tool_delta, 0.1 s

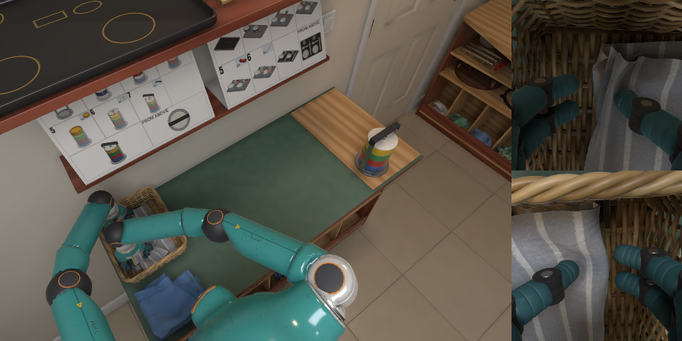R -431 1100 381, -7 100 2, -81 -4 -58, 27, tips 0 -22 145, 12 21 147, -12 22 147. L -523 1098 515, -14 98 15, 81 2 59, 27, tips 0 22 145, 12 -21 147, -12 -21 147. Base. Camera 1148, -2 83 56, 100 3 0

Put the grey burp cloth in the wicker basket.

R499502497496500500501t500499500i500501500m500500500 L500498497504500500499t500500500i500500500m500500500 B500500500
